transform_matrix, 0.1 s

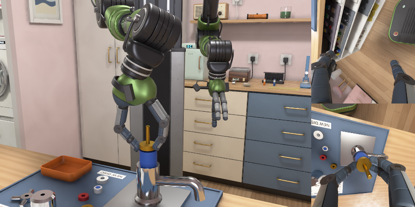R 663 1 150, 2 21 -98, 15 97 21, 27, tips 0 -22 145, 12 22 146, -12 22 146. L 254 220 84, 44 0 -90, -90 0 -44, 126, tips 0 75 145, 12 -74 147, -12 -74 147. Base. Camera 1268 41 375, -97 -3 -22, -3 100 0
right matrix: -0.989 0.146 0.016 0.663 0.147 0.967 0.209 0.001 0.015 0.209 -0.978 0.150; gripper: 0.027; thumb: 0.000 -0.022 0.145; index: 0.012 0.022 0.146; middle: -0.012 0.022 0.146
left matrix: 0.000 -0.898 0.439 0.254 -1.000 -0.001 -0.002 0.220 0.002 -0.439 -0.898 0.084; gripper: 0.126; thumb: 0.000 0.075 0.145; index: 0.012 -0.074 0.147; middle: -0.012 -0.074 0.147
base: 0.000 0.000 0.000

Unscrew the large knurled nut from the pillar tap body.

right matrix: -0.878 -0.469 -0.095 0.666 -0.478 0.861 0.175 0.002 0.000 0.199 -0.980 0.150; gripper: 0.012; thumb: 0.000 -0.009 0.141; index: 0.012 0.013 0.143; middle: -0.012 0.014 0.143
left matrix: 0.000 -0.899 0.438 0.253 -1.000 -0.001 -0.002 0.220 0.002 -0.438 -0.899 0.084
